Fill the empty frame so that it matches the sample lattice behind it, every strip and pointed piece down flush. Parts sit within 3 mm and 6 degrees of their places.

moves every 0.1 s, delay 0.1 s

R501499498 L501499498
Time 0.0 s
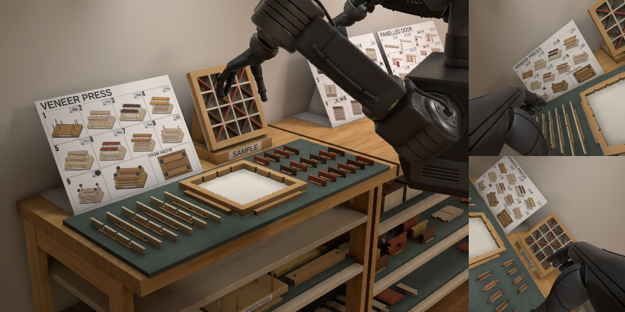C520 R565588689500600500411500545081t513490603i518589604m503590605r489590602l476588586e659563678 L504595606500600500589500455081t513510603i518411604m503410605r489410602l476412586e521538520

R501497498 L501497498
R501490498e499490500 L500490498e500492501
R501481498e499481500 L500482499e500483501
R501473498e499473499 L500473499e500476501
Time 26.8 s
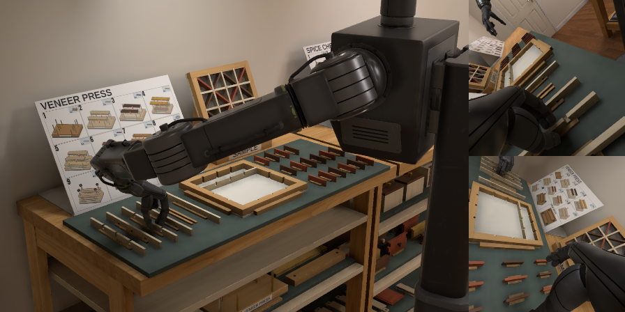C520 R559634689500600500400500502081t513489603i520589604m505590605r491533556l482532550e648596658 L453666589500600500428500431012t512473605i520448606m505448605r492466556l482467550e474597518

hold
hold
Lt501494499i499502500m499502500
Lm499504499
Li499503500
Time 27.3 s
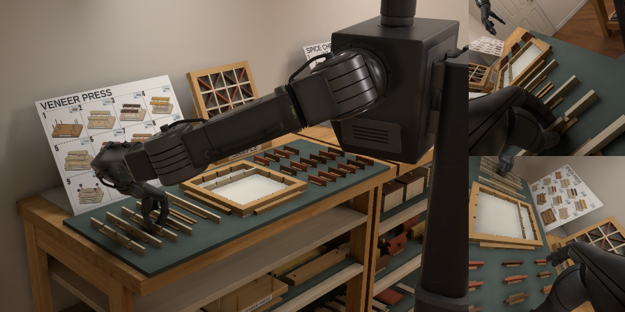C520 R559634689500600500400500502081t513489603i520589604m505590605r491533556l482532550e648596658 L453667589500600500428500431009t512471605i519449606m505449605r492466556l482467550e474598518

Lt501496499i499504499m499504498
Lt500496500i499504499m499504499
Lt500495499i499504498m499504498
Li499504498
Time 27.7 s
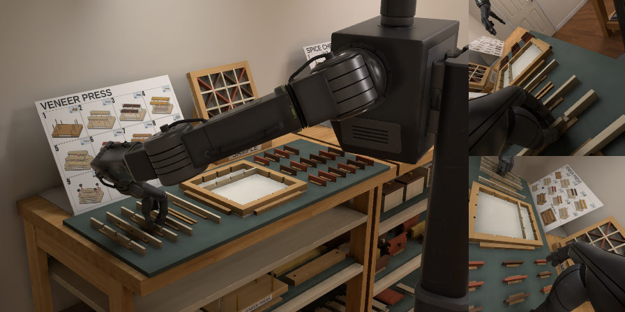C520 R559634689500600500400500502081t513489603i520589604m505590605r491533556l482532550e648596658 L453667589500600500428500431003t513468605i518452605m503452604r492466556l482467550e474598518

Lt500492498i499504499m500504498
Li500503499
Lt500491497
Li500504498m501504498
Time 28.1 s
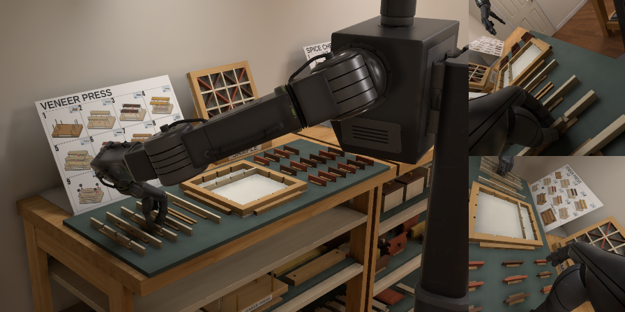C520 R559634689500600500400500502081t513489603i520589604m505590605r491533556l482532550e648596658 L453667589500600500428500431002t512468605i517453605m503453604r492466556l482467550e474598518

hold
hold
L501495499
L501489499
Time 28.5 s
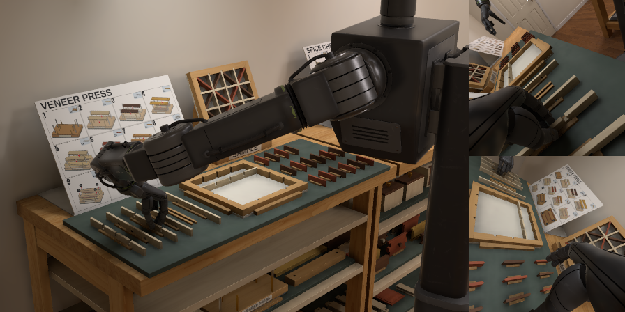C520 R559634689500600500400500502081t513489603i520589604m505590605r491533556l482532550e648596658 L453667589500600500428500431002t512467605i518453604m504453604r492466556l482467550e474598518

L502483500
L504479502
L508477507499496500500
L514477514499492500500e495488496
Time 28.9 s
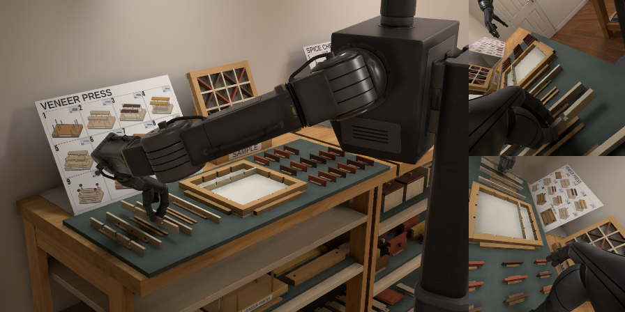C520 R559634689500600500400500502081t513489603i520589604m505590605r491533556l482532550e648596658 L454661590499600500428500430002t512467605i518452604m504453604r492466556l482467550e473596516

L521479522500487500500e496488495
L527481527500482499500
L530487530500479499500
L531493532500478499500
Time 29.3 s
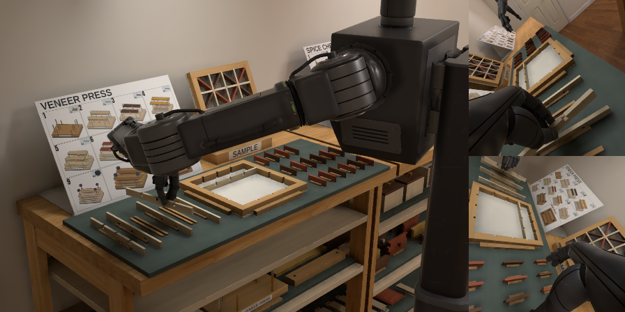C520 R559634689500600500400500502081t513489603i520589604m505590605r491533556l482532550e648596658 L461654598499600499441499419002t512467605i518452604m504453604r492466556l482467550e472592515

L531497533501478500500
L531499533501478500500
L531499533501477500500e498492519
L531499532500477499500e499492523
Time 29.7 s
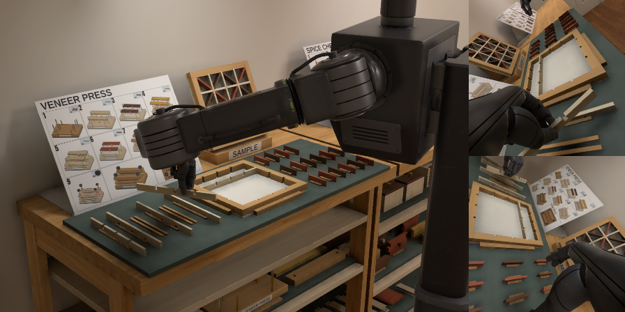C520 R559634689500600500400500502081t513489603i520589604m505590605r491533556l482532550e648596658 L471654609500600498464498407002t512467605i518452604m504453604r492466556l482467550e471590517

L532499532500477499500
L531499532500478500500
L531498532501478500500
L531499532501477500500
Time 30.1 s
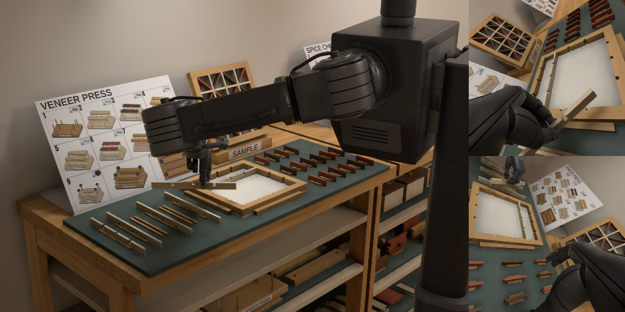C520 R559634690500600500400500502081t513489603i520589604m505590605r491533556l482532550e648596658 L482654621500600497490497401002t512467605i518452604m504453604r492466556l482467550e471589526

L531499532501477500500
L531499533500477500500
L530499533500477500500
L530499532500477500500
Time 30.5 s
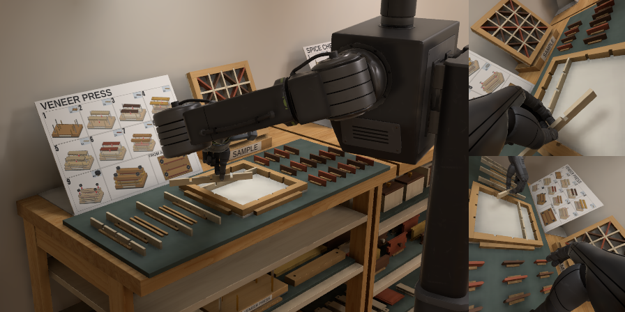C520 R559634689500600500400500502081t513489603i520589604m505590605r491533556l482532550e648596658 L492654633502600498517497401002t512467605i518452604m504453604r492466556l482467550e475593537

L531499532500477500500e525512542
L530500531500477500500e528510543
L529503530500477501500e531510542
L526505526500477501500e533510539
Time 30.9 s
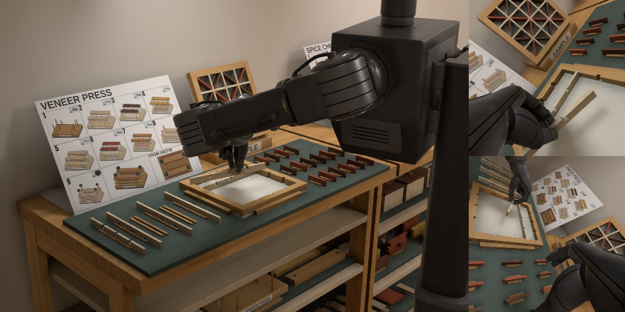C520 R559634690500600500400500502081t513489603i520589604m505590605r491533556l482532550e648596658 L503654644503600498543497410002t512467605i518452604m504453604r492466556l482467550e483598551

L521507521500479500500
L515508514500482500500
L509508507500488500500
L504508502500492500500
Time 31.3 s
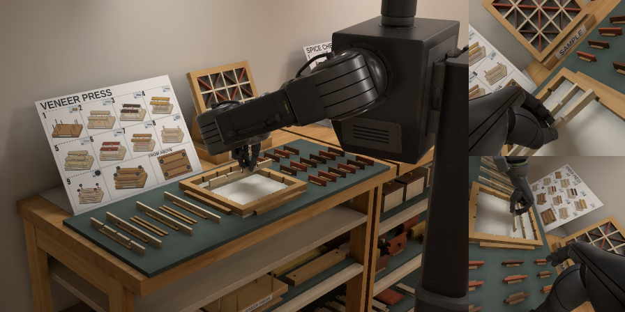C520 R559634690500600500400500502081t513489603i520589604m505590605r491533556l482532550e648596658 L509656652503600498563497422002t512467605i518452604m504453604r492466556l482467550e494601563

hold
hold
hold
hold
L500502499497500500500
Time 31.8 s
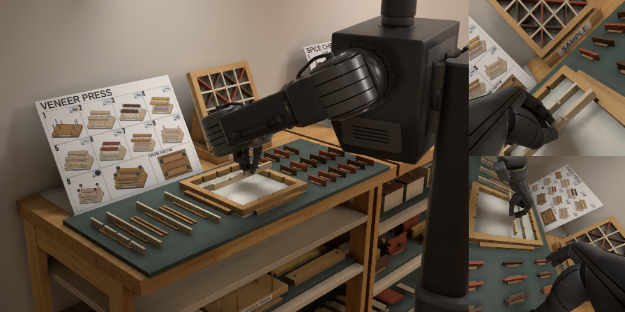C520 R559634689500600500400500502081t513489603i520589604m505590605r491533556l482532550e648596658 L510658652503600498567497425002t512467605i518452604m504453604r492466556l482467550e496602565

L500503500494499500500
L500504500
L500503499497500500500
L500503499
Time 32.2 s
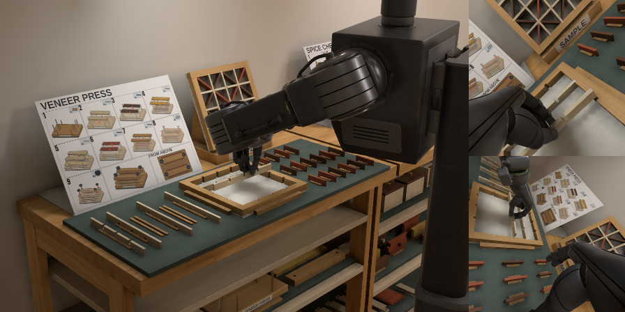C520 R559634690500600500400500502081t513489603i520589604m505590605r491533556l482532550e648596658 L510659653503600493567493426002t512467605i518452604m504453604r492466556l482467550e498602567

L500504498
L500504498
L500504498
L500503498
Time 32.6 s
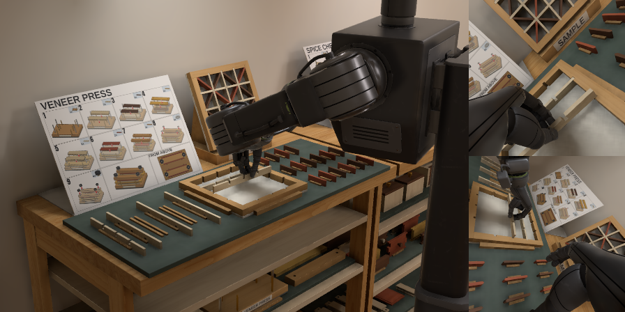C520 R559634689500600500400500502081t513489603i520589604m505590605r491533556l482532550e648596658 L510661652503600493567492426002t512467605i518452604m504453604r492466556l482467550e499602567

hold
L501501499
L501501500
L501501499
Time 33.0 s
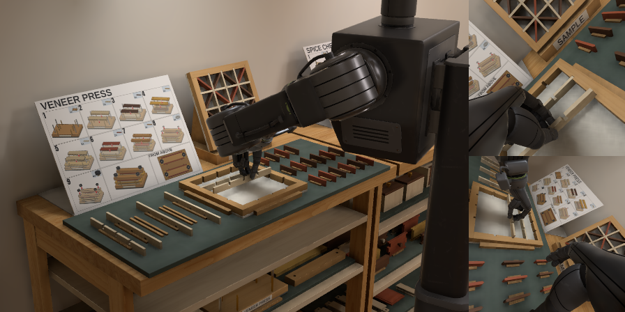C520 R559634690500600500400500502081t513489603i520589604m505590605r491533556l482532550e648596658 L510662652503600493567492426002t512467605i518452604m504453604r492466556l482467550e499603567

L500501498
hold
hold
hold
L501502499
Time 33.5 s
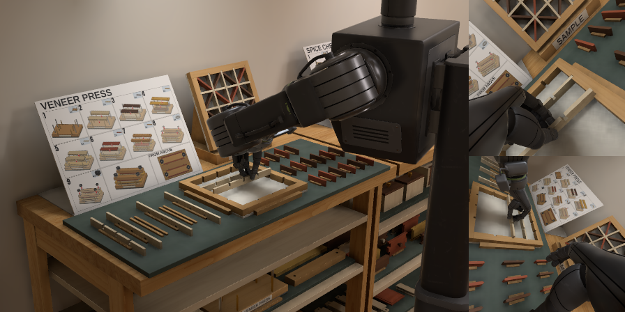C520 R559634690500600500400500502081t513489603i520589604m505590605r491533556l482532550e648596658 L510662652503600493567492426002t512467605i518452604m504453604r492466556l482467550e499603567

L501504499
L500506499
L500507498
L500506498
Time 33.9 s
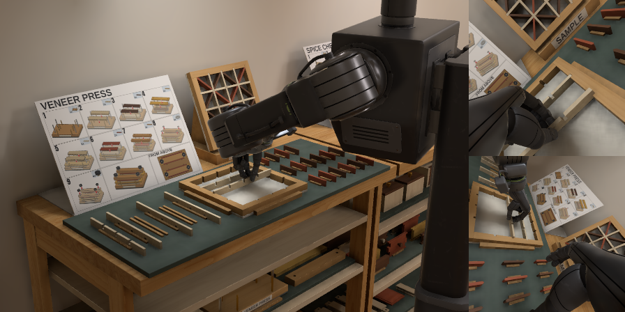C520 R559634689500600500400500502081t513489603i520589604m505590605r491533556l482532550e648596658 L510664652503600492567492426002t512467605i518452604m504453604r492466556l482467550e500604567

L501505499
hold
hold
L500500498
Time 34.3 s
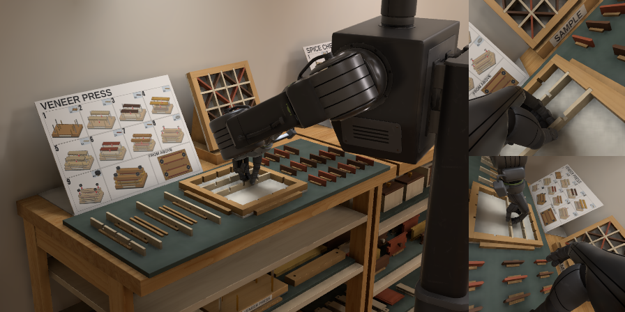C520 R559634689500600500400500502081t513489603i520589604m505590605r491533556l482532550e648596658 L510666653503600492567492426002t512467605i517452604m504453604r492466556l482467550e501605567

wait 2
Lt499498499i500502500m500502499
Lt500499500i500501500m500501500
L501500498t500501500i500499500m500499500
L501499498t500501500
L502495498t500502500i500498500m500498500
L501490498t500502500i500498500m500498500
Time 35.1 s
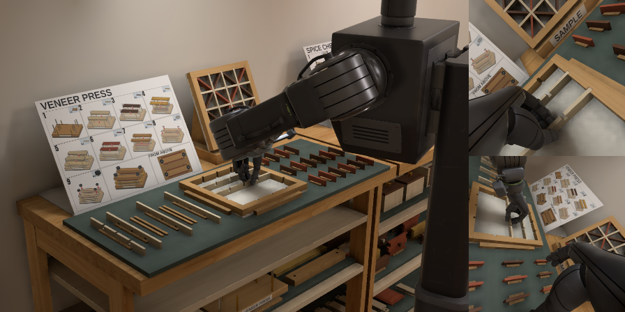C520 R559634690500600500400500502081t513489603i520589604m505590605r491533556l482532550e648596658 L510666652503600492567492426005t512469605i518451605m504451604r492466556l482467550e501605567

L500484497m500498500
L497481495500502500500e489490498
L490478488500506500500t500503500e480488490
L483478480500512499500i501500501m501500501e470487478
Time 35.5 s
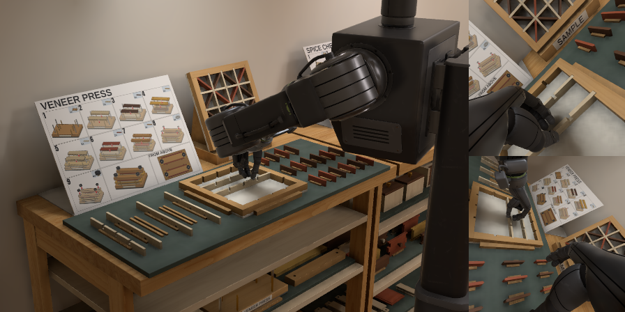C520 R559634689500600500400500502081t513489603i520589604m505590605r491533556l482532550e648596658 L509661651503600493566493425009t512471605i518449605m504449604r492466556l482467550e498603566

L473484470501517499500i502500501m501500501e463490464
L466491462501520499500i502500500e461491454
L462496457501522499500t501500500m501499500e463491449
L461499456501522499500i501499500e467489447
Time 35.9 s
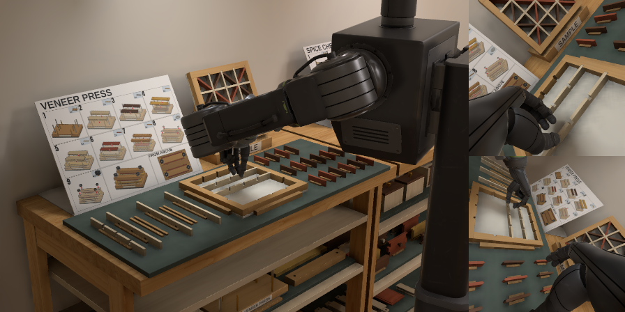C520 R559634689500600500400500502081t513489603i520589604m505590605r491533556l482532550e648596658 L500656642502600493550493414011t512473605i519449605m505449605r492466556l482467550e487599555

L460499456501523499500e471487447
L460499456501523499500e475484447
L460499455501523499500e480484451
L460499455501523499500e484483454
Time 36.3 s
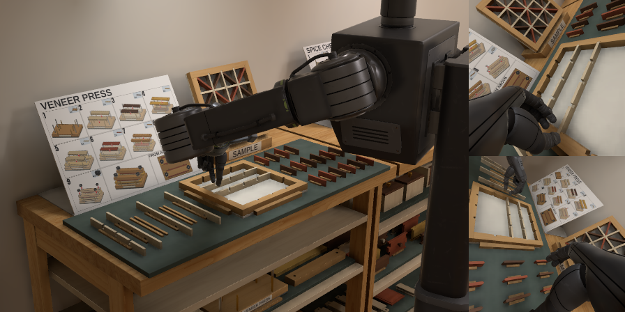C520 R559634689500600500400500502081t513489603i520589604m505590605r491533556l482532550e648596658 L487656627501600494524494403012t513473605i520448606m505448605r492466556l482467550e476595537

L460499456501523499500e487481457
L460499456502522500500
L460499456502522499500
L459499456502522499500
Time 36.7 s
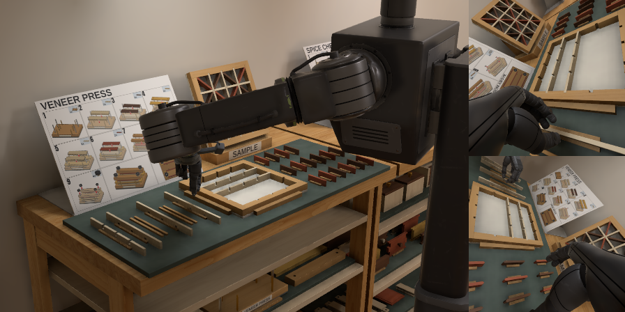C520 R559634689500600500400500502081t513489603i520589604m505590605r491533556l482532550e648596658 L473656612500600495497495400012t513473605i520448606m505448605r492466556l482467550e471589521

L460499456501523499500
L460499456501523500500
L460500456501523500500
L460501456502523500500
